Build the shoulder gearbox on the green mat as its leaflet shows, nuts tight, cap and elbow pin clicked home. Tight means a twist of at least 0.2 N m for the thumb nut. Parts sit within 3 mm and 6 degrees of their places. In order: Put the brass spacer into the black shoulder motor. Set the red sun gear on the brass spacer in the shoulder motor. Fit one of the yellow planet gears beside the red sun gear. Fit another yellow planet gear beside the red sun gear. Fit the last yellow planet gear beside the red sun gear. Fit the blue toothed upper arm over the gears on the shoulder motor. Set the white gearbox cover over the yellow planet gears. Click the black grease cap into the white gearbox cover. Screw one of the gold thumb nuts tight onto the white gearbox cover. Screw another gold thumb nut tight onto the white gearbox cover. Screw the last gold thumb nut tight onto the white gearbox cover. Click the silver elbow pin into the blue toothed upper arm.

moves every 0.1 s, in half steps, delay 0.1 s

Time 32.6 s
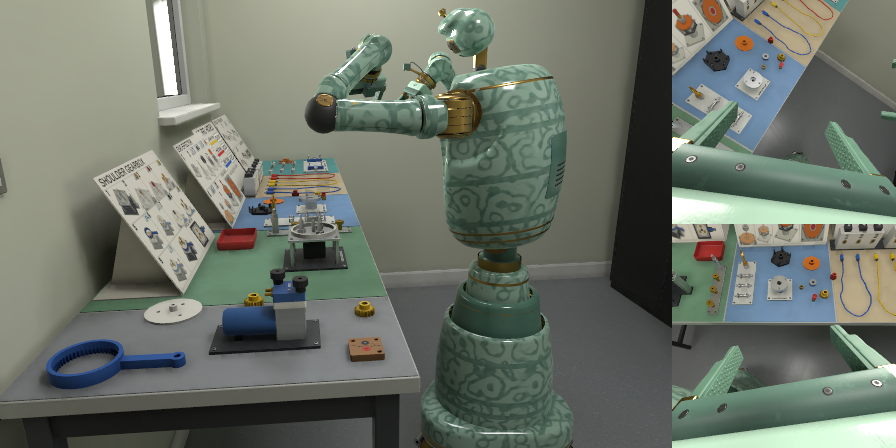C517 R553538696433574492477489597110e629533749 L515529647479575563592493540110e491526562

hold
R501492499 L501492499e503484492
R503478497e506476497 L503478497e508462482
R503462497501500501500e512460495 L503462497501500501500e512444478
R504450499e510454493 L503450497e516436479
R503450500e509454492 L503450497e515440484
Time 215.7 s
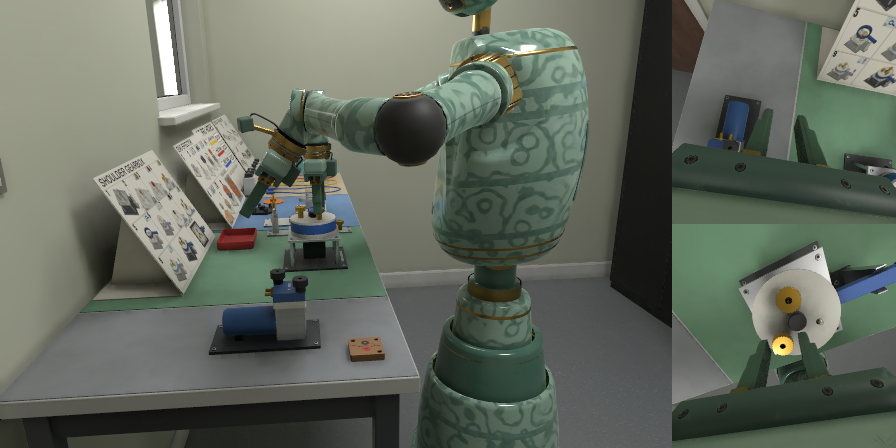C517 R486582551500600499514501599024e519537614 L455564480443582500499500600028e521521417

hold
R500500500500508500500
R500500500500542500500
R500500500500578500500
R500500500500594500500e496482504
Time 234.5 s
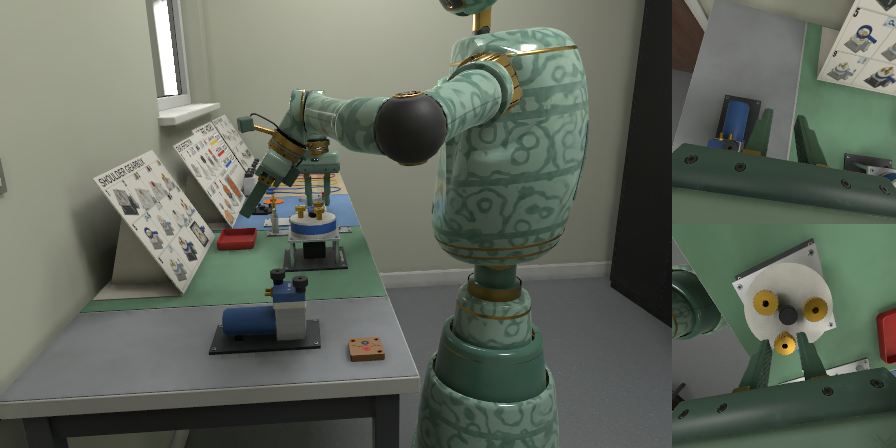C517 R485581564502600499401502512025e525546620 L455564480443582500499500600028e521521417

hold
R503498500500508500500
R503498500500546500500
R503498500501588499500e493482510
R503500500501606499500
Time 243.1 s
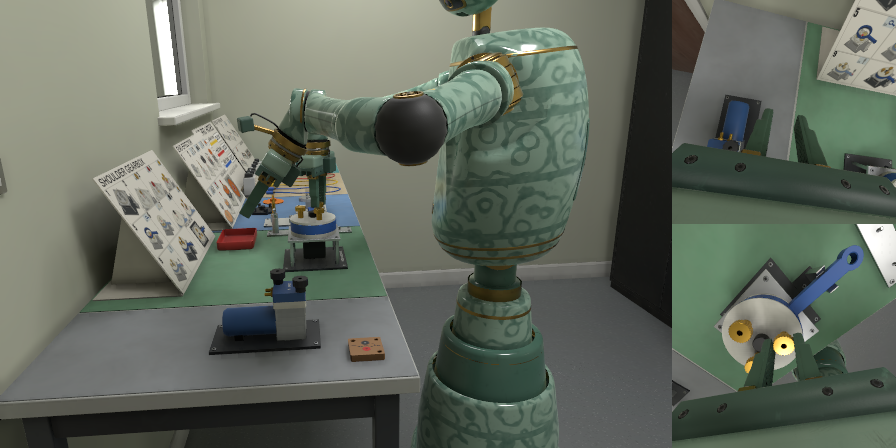C517 R486581563500600499554501584024e521532626 L455564480443582500499500600028e521521417

R500502503500608500500
R500502503500608500500
R500502503500608500500e496480501
R501502504500608500500
R501502504500608500500
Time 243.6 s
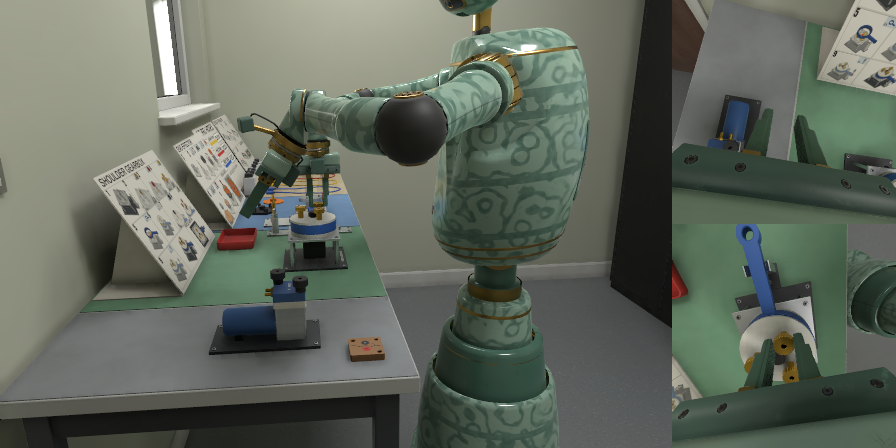C517 R485581563500600499600500496024e519524627 L455564480443582500499500600028e521521417

R501502504500608500500
R501502504501606499500
R501502504501606499500
R501502504500608500500
R501502504500608500500
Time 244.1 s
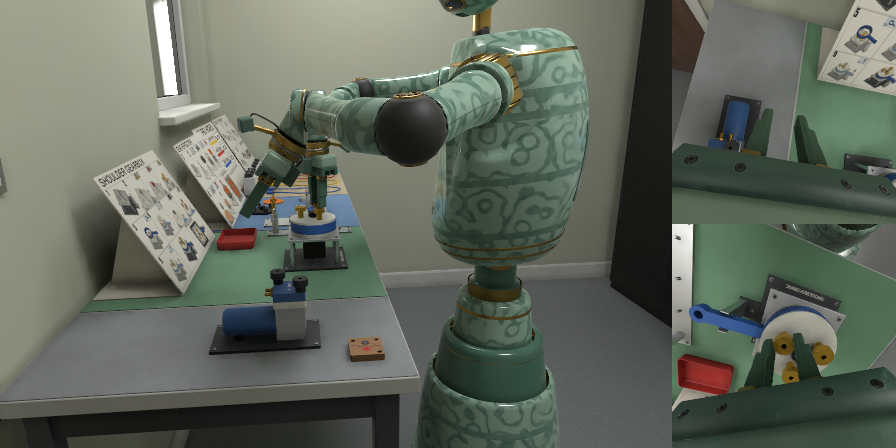C517 R485581563500600499548499412024e518516627 L455564480443582500499500600028e521521417

R500502506501608499500
R500502506501608499500
R500502506500608500500
R500502506501608501500
R500502506503608500500
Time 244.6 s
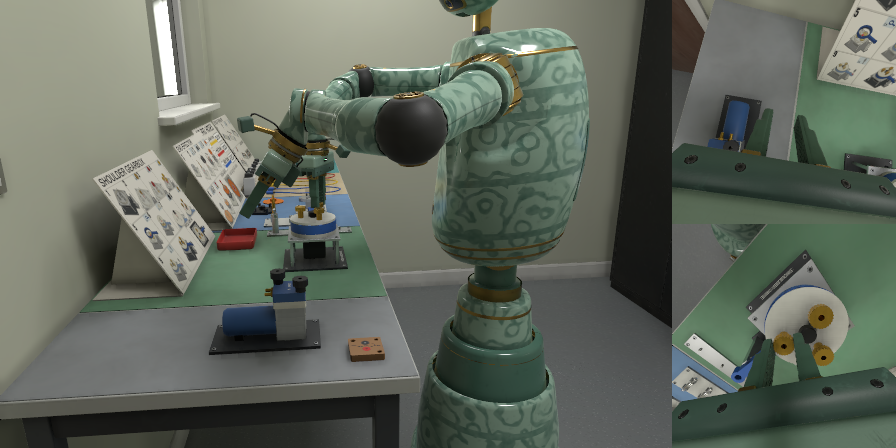C517 R486581563501600498448499415024e517508625 L455564480443582500499500600028e521521417

R500502506503600500500
R501502507501560501500
R501502507501520501511
hold
hold
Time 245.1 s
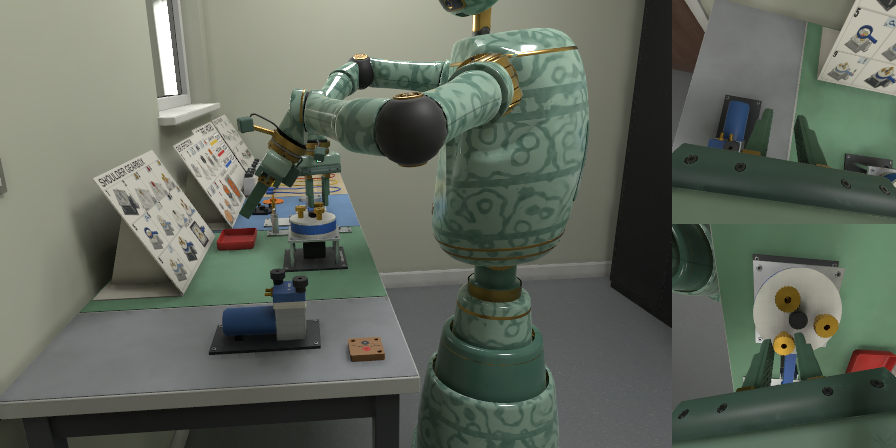C517 R485582564500600499405500468035e517502623 L455564480443582500499500600028e521521417

hold
R500498497500492500500
R499498499500454500500
R500498500501412499500e500534508
R503500500501394499500
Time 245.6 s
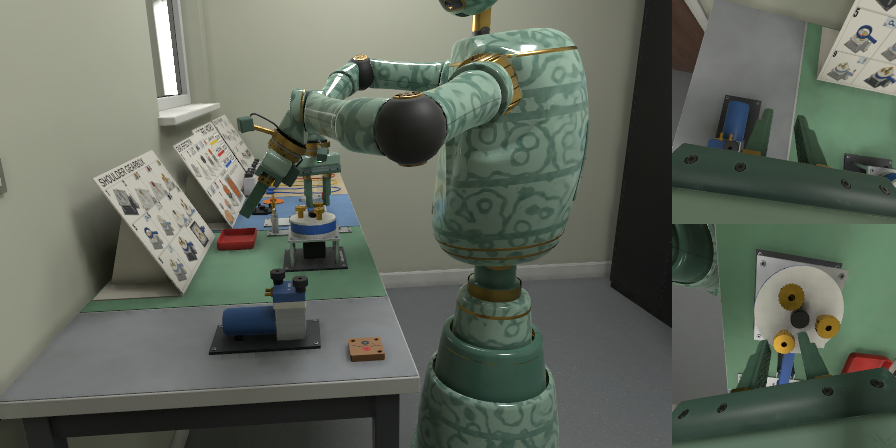C517 R485582564500600499412500453035e517503624 L455564480443582500499500600028e521521417

R501500499500392500500
R501500499500392500500
R500500500500392500500
R500500500500392500500
R501500499500392500500
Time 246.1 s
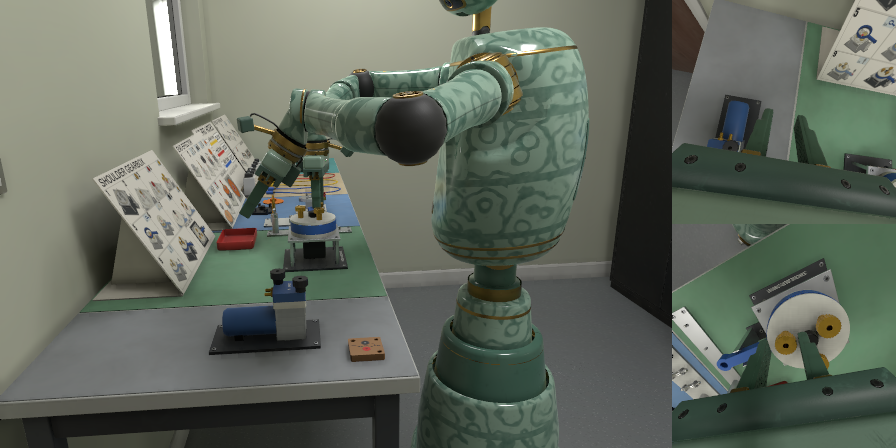C517 R485582564500600499505499400035e518514627 L455564480443582500499500600028e521521417

R501500499500392500500
R501500499500392500500
R501498499500392500500e504534502
R501498501501392501500
R501500501501392501500
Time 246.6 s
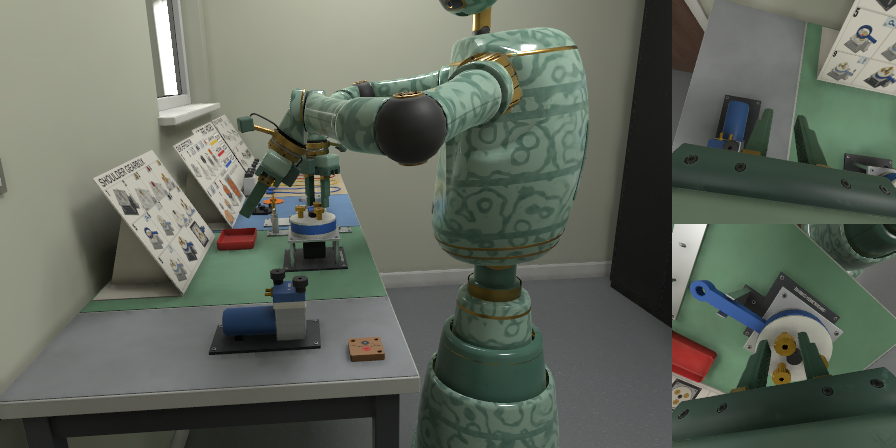C517 R485582564501600499583499445035e519521627 L455564480443582500499500600028e521521417

R501500499500392500500
R501500499500392500500
R500500500501392501500e504530496
R500500500501392501500
R501498499500392500500
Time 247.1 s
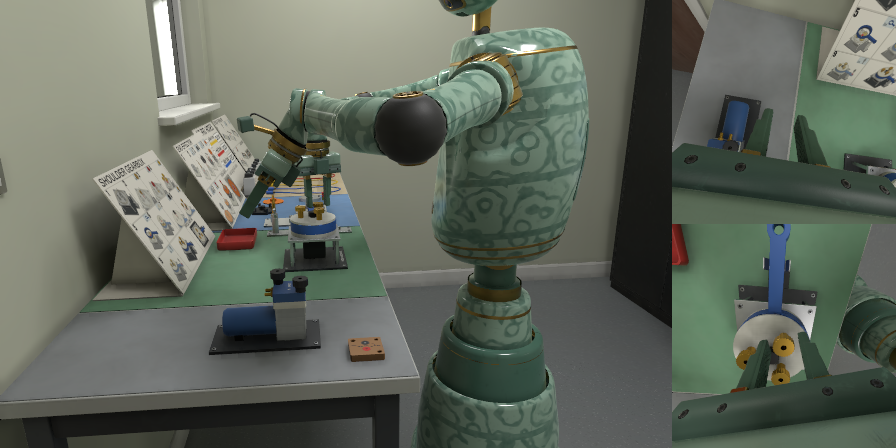C517 R485582564500600499585500553035e520530627 L455564480443582500499500600028e521521417

R501498499500392500500
R501500499500394500500e509532492
R501500499500394500500
R501500499500392500500
R501500501501392501500
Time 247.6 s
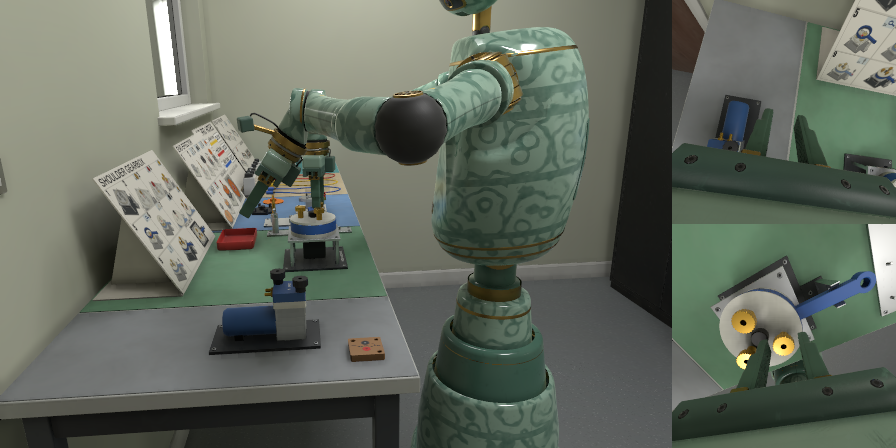C517 R485582564501600499498501600035e522537624 L455564480443582500499500600028e521521417

R501498501501392501500e507532490
R501498499500392500500
R501500499500392500500
R500498500500392500500
R500500500500400500500e510528485
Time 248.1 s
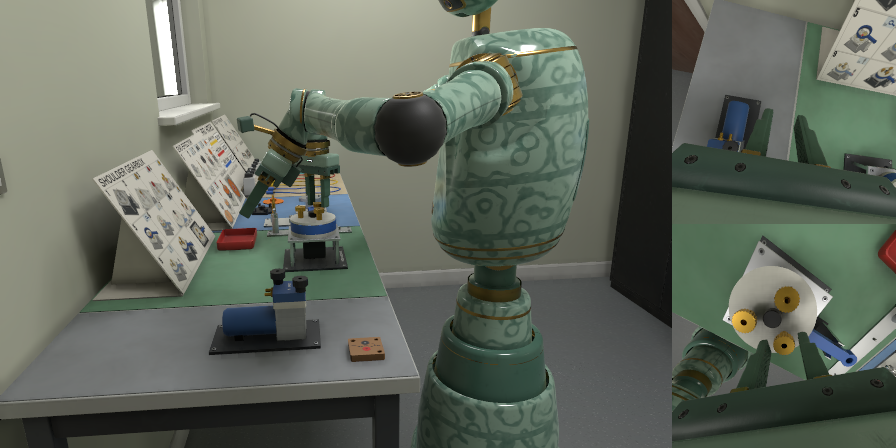C517 R485582564501600499418501558035e524543622 L455564480443582500499500600028e521521417

R500500500500438500500
hold
R500500500500498500500
hold
R503498500
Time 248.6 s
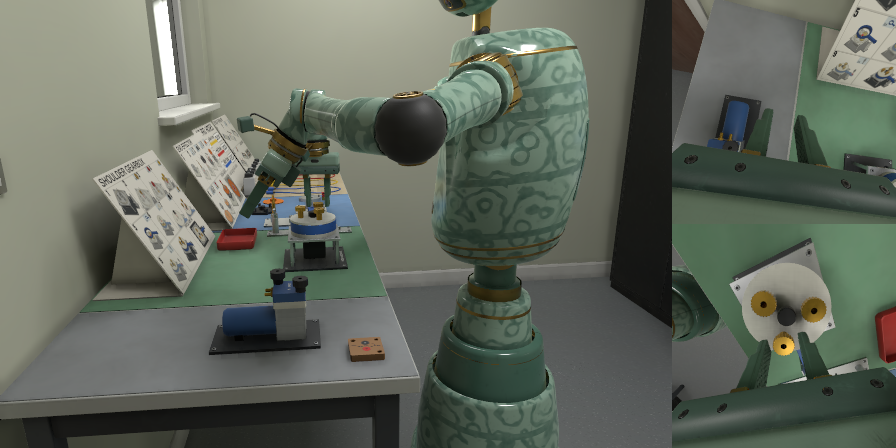C517 R485582564501600499401501513035e525547620 L455564480443582500499500600028e521521417

hold
R500498500500500500465
R500500500
hold
hold
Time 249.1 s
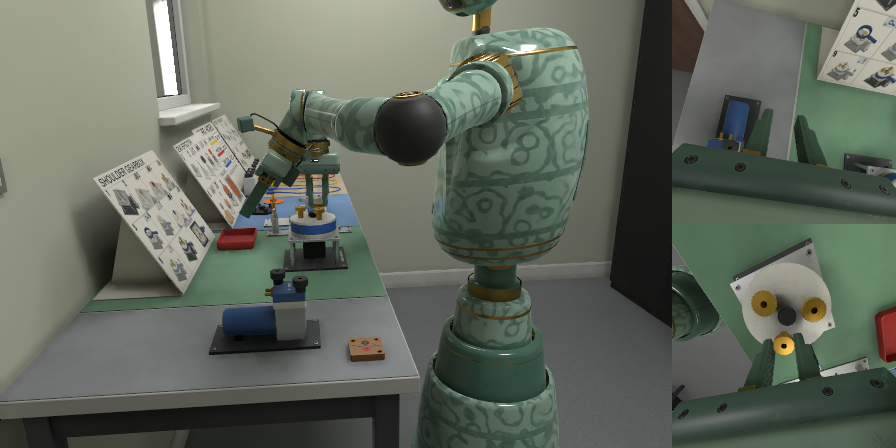C517 R485582564501600499401501513025e525547620 L455564480443582500499500600028e521521417

R501500501500508500500
R501500501500546500500
R501500501500586500500
R501500501500604500500
R501500501500610500500e491474511
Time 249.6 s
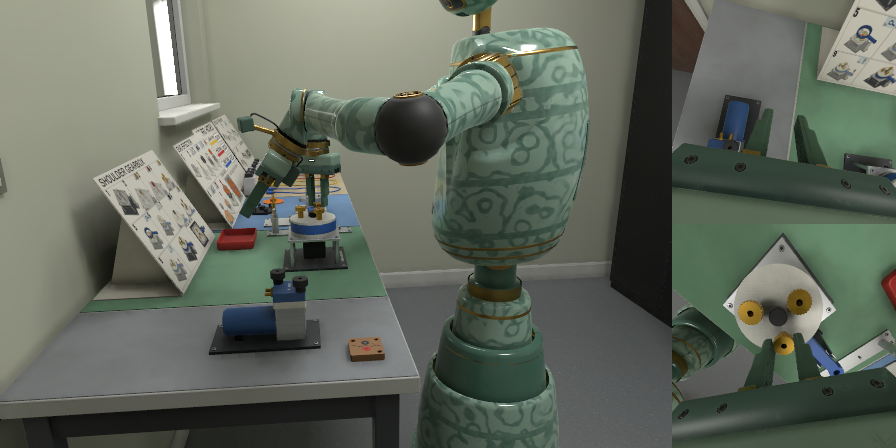C517 R485582564501600499416501554024e524544622 L455564480443582500499500600028e521521417

R501500501501610499500
R501500501501608499500
R501500501500608500500
R501500501500608500500e494476508
R501500501500608500500
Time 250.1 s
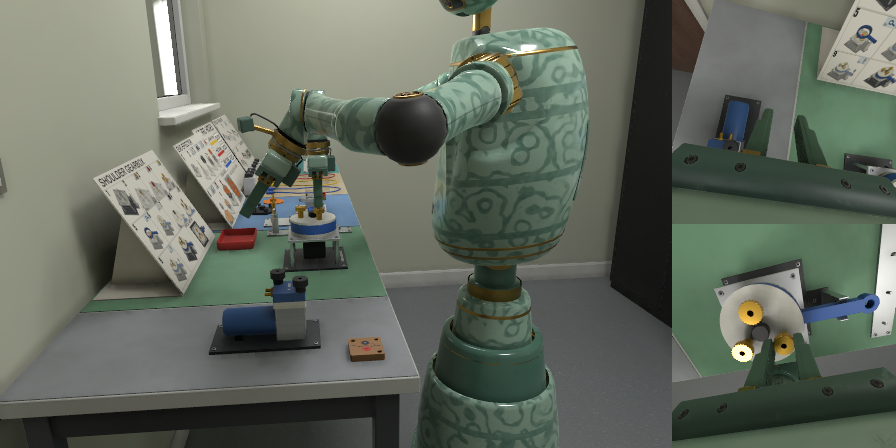C517 R485582564500600499515501599024e521535625 L455564480443582500499500600028e521521417

R501500501500608500500
R501500501500608500500
R500500503500608500500
R500500503500608500500
R500500503500608500500
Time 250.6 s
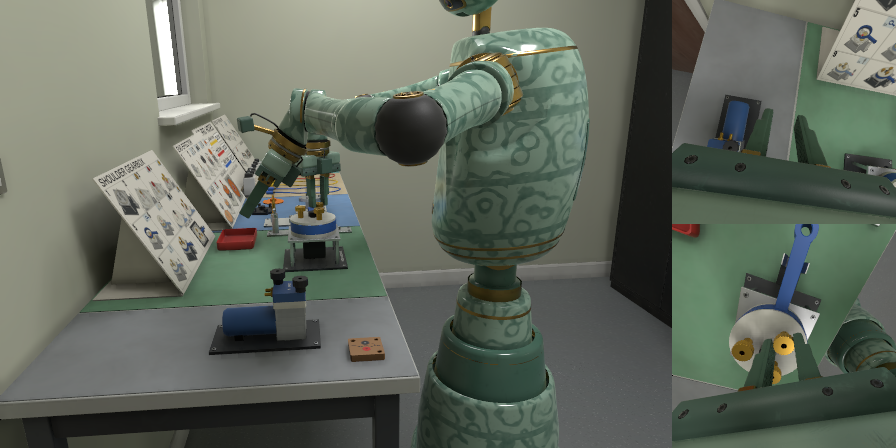C517 R485581563500600499593500537024e520527627 L455564480443582500499500600028e521521417

R500500503500610500500e496478501
R500502503500610500500
R500502503500608500500
R501502504500608500500
R501502504500608500500
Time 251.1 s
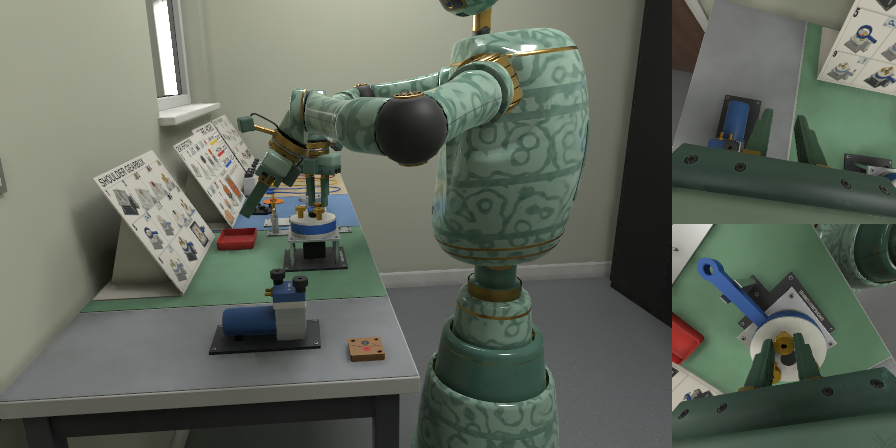C517 R485581563500600499585499447024e519521627 L455564480443582500499500600028e521521417

R501502504501608499500
R501502504501608499500
R501502504500608500500
R500502506500608500500
R500502506500608500500
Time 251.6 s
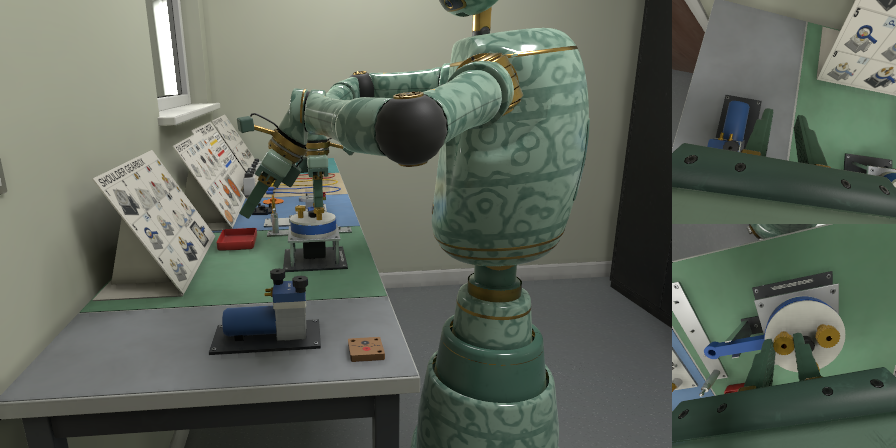C517 R486581563500600499497499400024e518513626 L455564480443582500499500600028e521521417

R500502506500608500500
R500502506501608499500
R500502506501608499500
R500500506503600500500
R501500507503562500500
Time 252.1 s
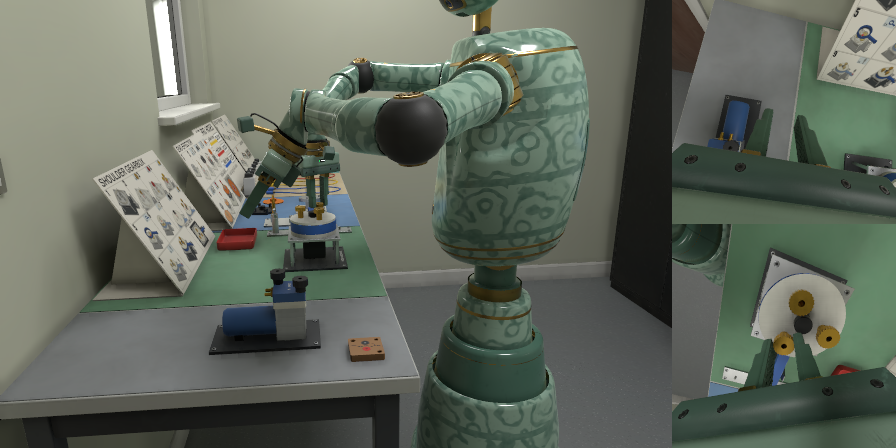C517 R486581563501600498409500459024e517503623 L455564480443582500499500600028e521521417

R501500507503522500511
hold
R500500503
hold
R501500499500492500500
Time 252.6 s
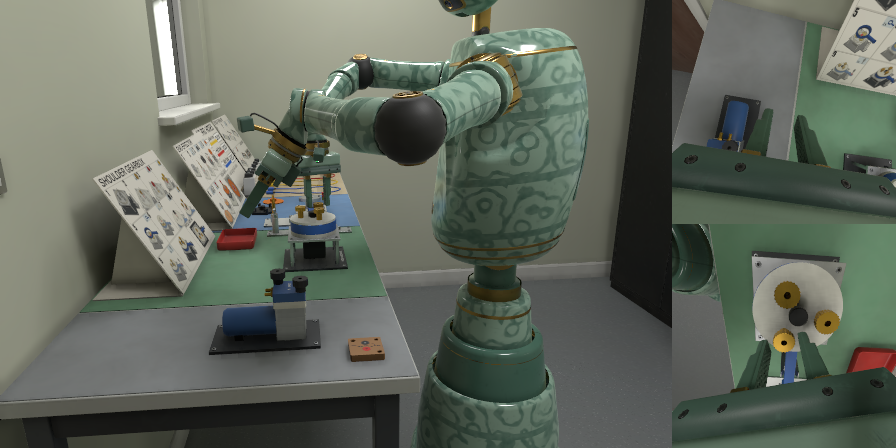C517 R485582564501600499405501468035e517502623 L455564480443582500499500600028e521521417

R501498499500454500500
R501498499500414500500
R501500501500398500500e501538513
R500500500500396500500
R501500499500396500500
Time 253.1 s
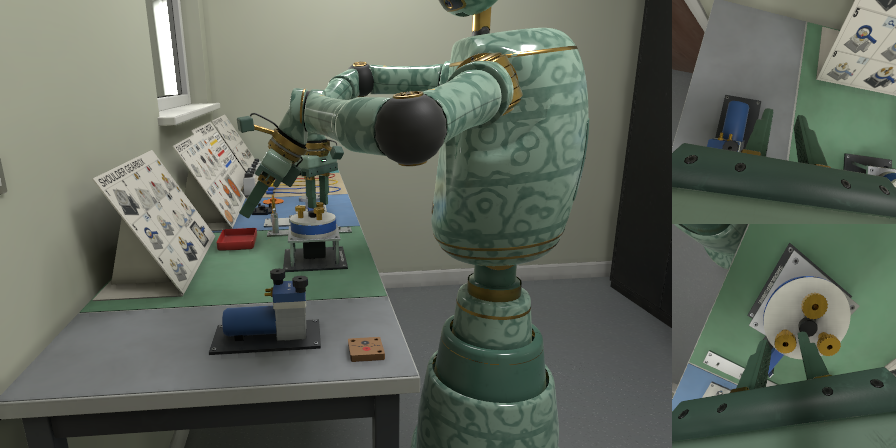C517 R485582564501600499452500412035e517509625 L455564480443582500499500600028e521521417

R501500499500396500500
R500500500500394500500
R500500500500394500500
R501498499500396500500
R501498499500396500500
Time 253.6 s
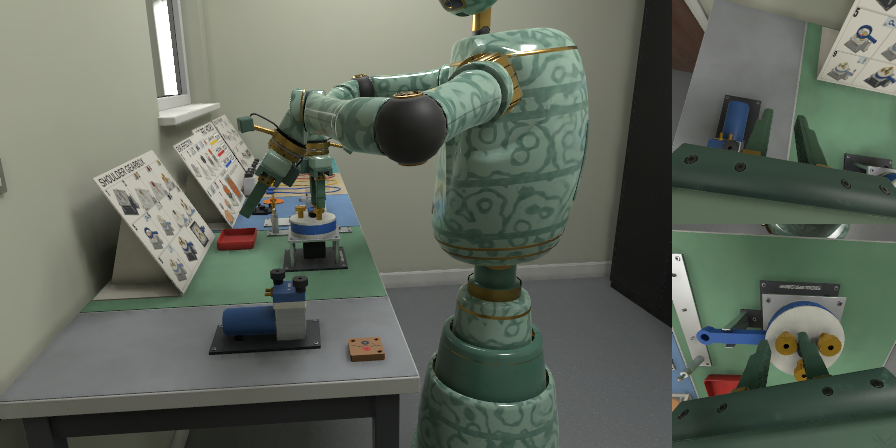C517 R485582564500600499540499408035e518515627 L455564480443582500499500600028e521521417

R501500499500396500500e504534502
R501500499500396500500
R500500500500396500500
R500500500501394501500
R503500500501394501500
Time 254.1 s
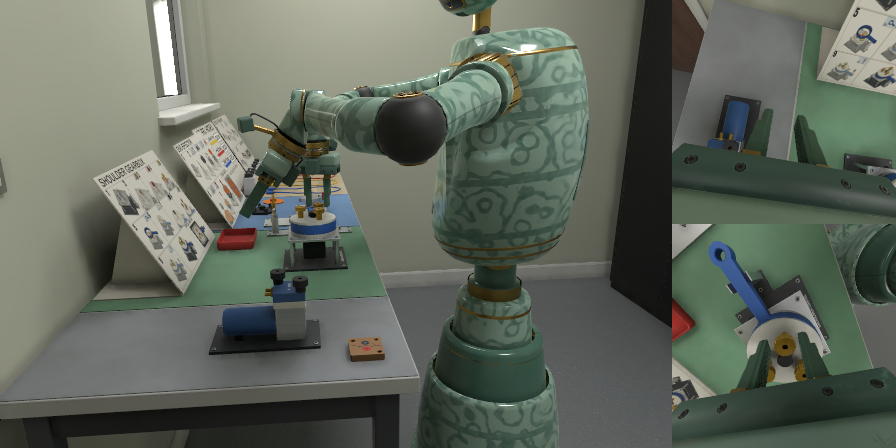C517 R485582564501600499600499495035e519524627 L455564480443582500499500600028e521521417

R503500500500396500500e506530497
R500498500500396500500
R500498500500396500500
R501500499500396500500
R501500499500402500500e506530495
